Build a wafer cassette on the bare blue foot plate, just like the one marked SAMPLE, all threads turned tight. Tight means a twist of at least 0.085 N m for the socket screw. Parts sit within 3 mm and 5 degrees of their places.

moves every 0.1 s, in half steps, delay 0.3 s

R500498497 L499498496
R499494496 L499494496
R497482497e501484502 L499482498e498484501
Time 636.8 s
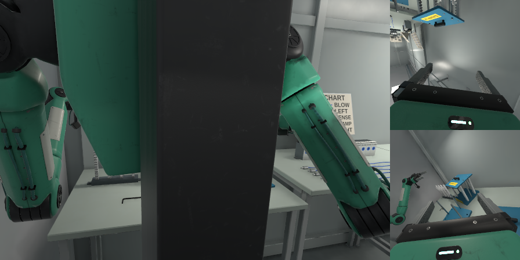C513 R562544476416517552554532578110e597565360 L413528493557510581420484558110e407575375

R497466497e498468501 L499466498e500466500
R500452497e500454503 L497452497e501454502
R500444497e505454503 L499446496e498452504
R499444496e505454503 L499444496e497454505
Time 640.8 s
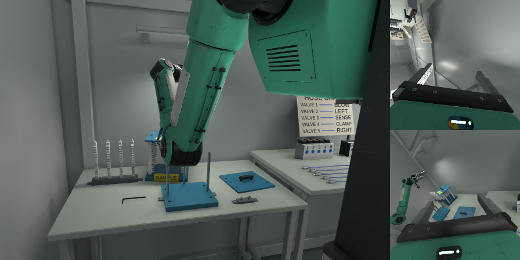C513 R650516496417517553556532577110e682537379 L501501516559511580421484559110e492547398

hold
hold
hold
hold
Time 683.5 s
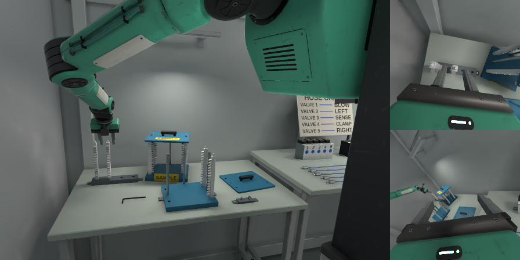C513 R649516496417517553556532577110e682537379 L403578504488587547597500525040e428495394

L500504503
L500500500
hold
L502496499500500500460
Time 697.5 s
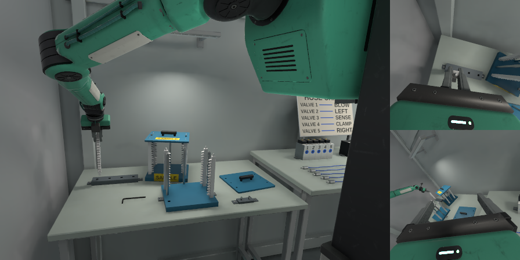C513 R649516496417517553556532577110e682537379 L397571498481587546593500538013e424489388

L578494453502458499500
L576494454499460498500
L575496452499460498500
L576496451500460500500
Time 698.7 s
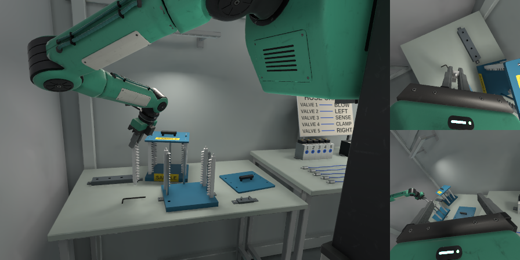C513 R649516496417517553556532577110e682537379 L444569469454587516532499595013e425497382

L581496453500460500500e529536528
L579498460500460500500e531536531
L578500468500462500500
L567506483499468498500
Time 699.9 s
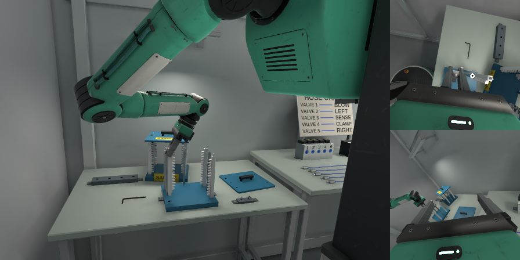C513 R649516496417517553556532577110e682537379 L478572456453587488475500597013e441516394

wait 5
L497500497
hold
hold
hold
L500502497
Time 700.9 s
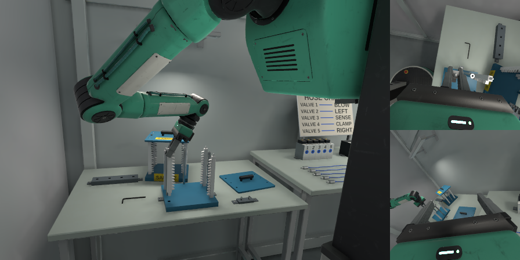C513 R649516496417517553556532577110e682537379 L477573456453587488475500597013e441516394

L500508497
L499516498
L499520498
L497520497
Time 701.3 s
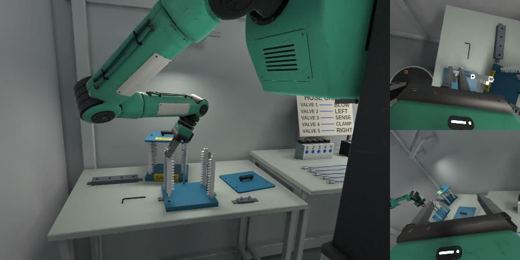C513 R649516496417517553556532577110e682537379 L477573456453587488475500597013e441516394

L499520498e501500502
L499518498
L500516497
L499516496
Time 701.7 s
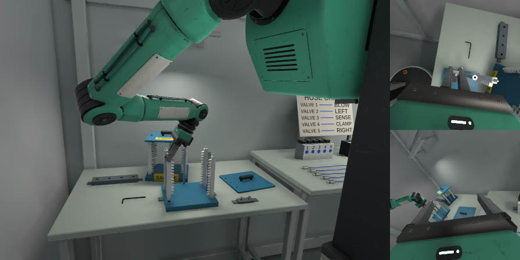C513 R649516496417517553556532577110e682537379 L477578456453587488475500597013e442517393

L499516496501500502500
L499512496
L499506496501498502500
hold
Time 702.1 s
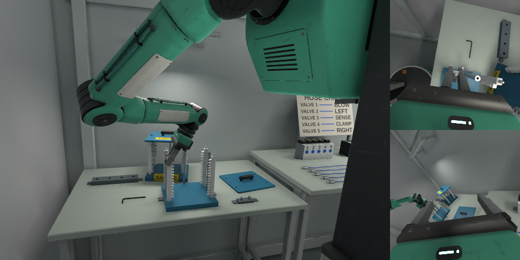C513 R649516496417517553556532577110e682537379 L477582456453588488475500597013e442518393

L497504497
hold
hold
L497506497500500500527
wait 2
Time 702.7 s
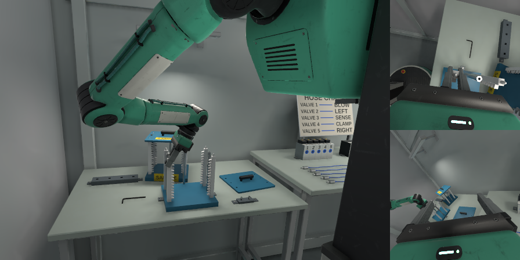C513 R649516496417517553556532577110e682537380 L477582456453587488475499597013e443518393

hold
L502490499
L504478499
L506462500
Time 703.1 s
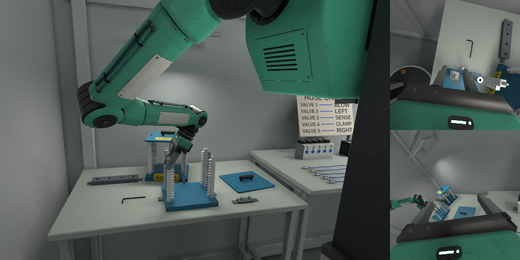C513 R649516496417517553556532577110e682537380 L477583455453587488475500597040e443519393

L508446501
L511432501e490482516
L511424501e488476520
L506428500e485468523
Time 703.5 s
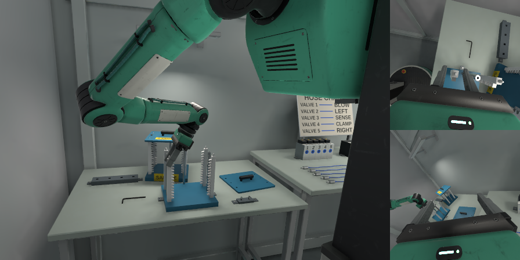C513 R649516496417517553556532577110e682537379 L478578456453587488475499597040e442517394

L503442497e482458523
L500464497e484464519
Le493480511
L500496497
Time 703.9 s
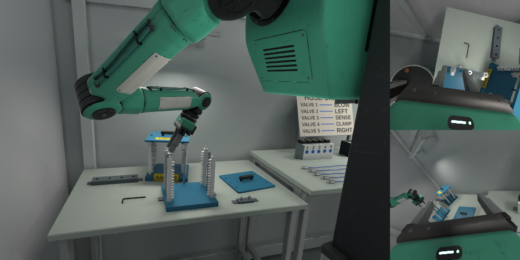C513 R649516496417517553556532577110e682537380 L480563456453587488475499597040e439511398

hold
hold
hold
L499500498499502498500
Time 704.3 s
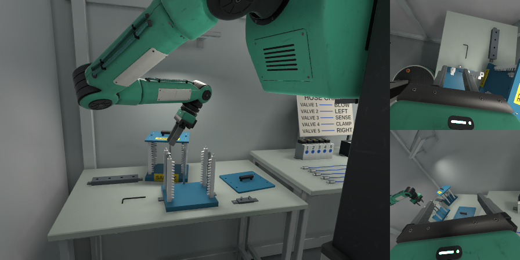C513 R649516496417517553556532577110e682537379 L480560456453587488475499597040e438508399

L497500500496504498500
L497500500493508498500
L496502501492512496500
L496504501490514495500
L494504502486516493500
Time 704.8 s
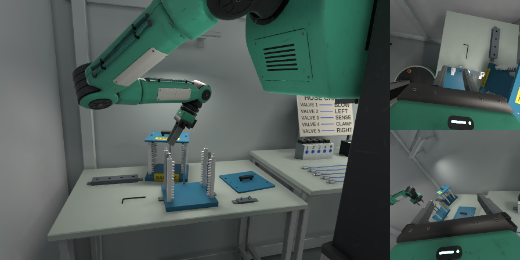C513 R649516496417517553556532577110e682537379 L479560456453588487478503597040e438508399

L494504502484520493500e500500503
L491504505482524491500
L491506505480526488500
L490504506478528487500
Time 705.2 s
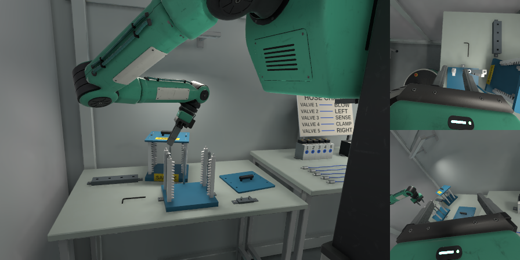C513 R649516496417517553556532577110e682537379 L478561457456588484490512599040e437507400

L490506506477532485500
L488506508477534482500e498494504
L488506508475536479500e500496503
L488504508476538478500
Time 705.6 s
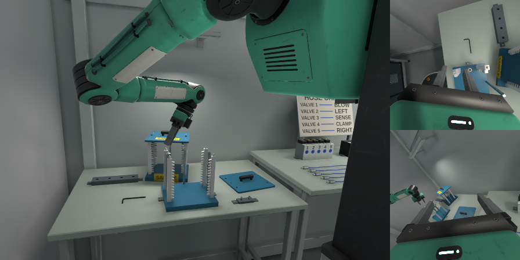C513 R649516496417517553556532577110e682537379 L476563459460589479512528595040e437505401

L488504510477542475500
L486504512477544475500
L485502513477544473500
L488502513477546470500
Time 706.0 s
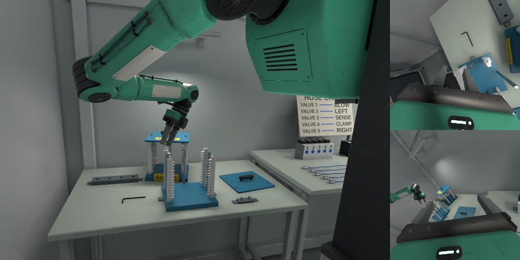C513 R649516496417517553556532577110e682537379 L474564461467591474543539582040e436503402

L486500514480548467500
L486500514482550466500
L484500516483550465500
L484498519486550462500
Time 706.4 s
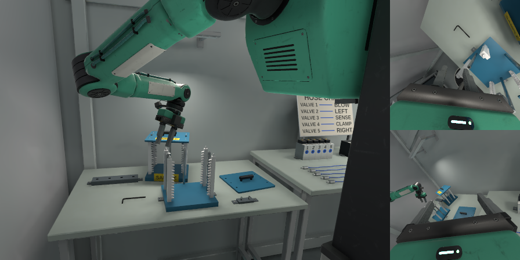C513 R649516496417517553556532577110e682537379 L471565465477592468574538555040e435500404

L484496521490552461500
L484494519493552461500e495482510
L484492519495552460500e495480510
L484490521498550460500e498482510
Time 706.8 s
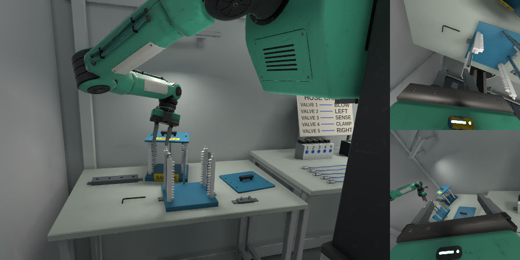C513 R649516496417517553556532577110e682537379 L468565469489593465596519520040e435498405

L484490524502550462500e499484511
L482488525506550461500e498484510
L482486525509550461500e497486505
L482486525512550461500e498486507
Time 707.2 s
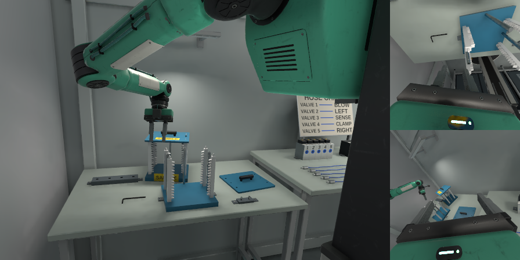C513 R649516496417517553556532577110e682537379 L464563474503593464598491483040e434494407

L484484527514548464500e498484507
L484484527517546467500e498484507
L484484527520544468500e498486507
L481482527521544469500e499486508
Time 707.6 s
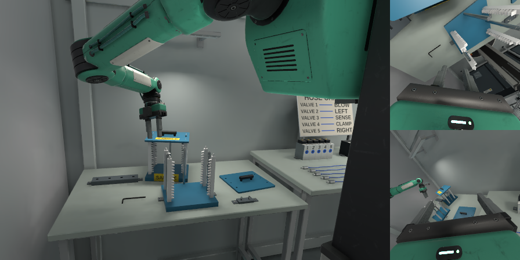C513 R649516496417517553556532577110e682537379 L461561480517593468580468449040e433491408

L481480527522542471500e500486506
L482480525523540475500e500488506
L482480525525536477500e500488506
L482480523524534479500e500488506
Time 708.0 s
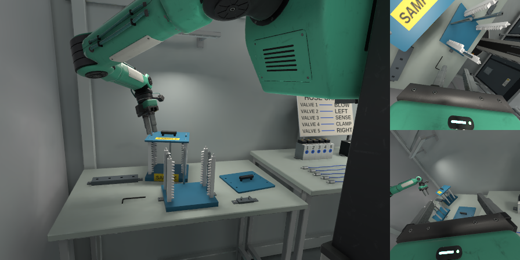C513 R649516496417517553556532577110e682537379 L457557486528592474551463423040e433487409

L481480521524532482500e500488506
L482480523525530484500e500490506
L484480521524526485500e500492506
L486482517521524488500e501492504
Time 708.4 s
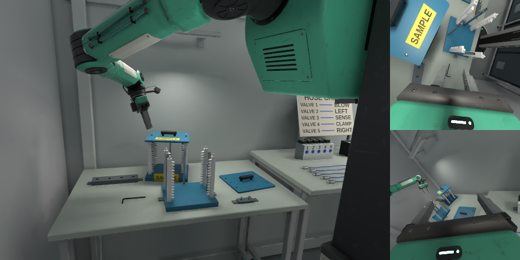C513 R649516496417517553556532577110e682537379 L453553491537591482524472407040e432485410

L486484514521522490500e500492503
L488484513519520492500e501494504
L489486512518516493500e501498507
L491488511513514494500e504496507
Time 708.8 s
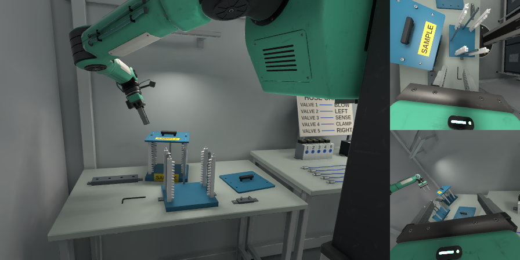C513 R649516496417517553556532577110e682537379 L450550496543590489504486401040e432483410

L491490508512512495500e502494506
L494492505510508497500
L497494503506504498500
L500496500504502499500
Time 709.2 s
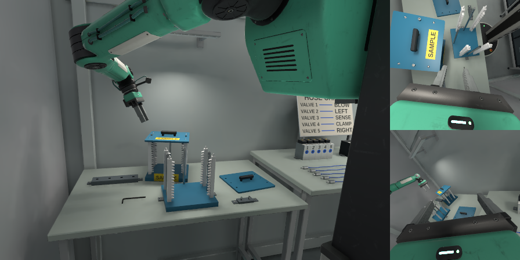C513 R649516496417517553556532577110e682537379 L447548499546589494493496400040e432482411

L500496500503502500500
hold
L500498497
hold
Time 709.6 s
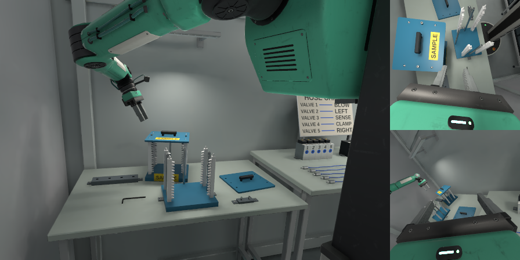C513 R649516496417517553556532577110e682537379 L447547499547588496491500400040e432482410

hold
R496496501500500503500
R484492509496500511500e503502513
R466484518492498522500e507504520
R448476528487496534500e509504532
R432470537481496545500e511504541
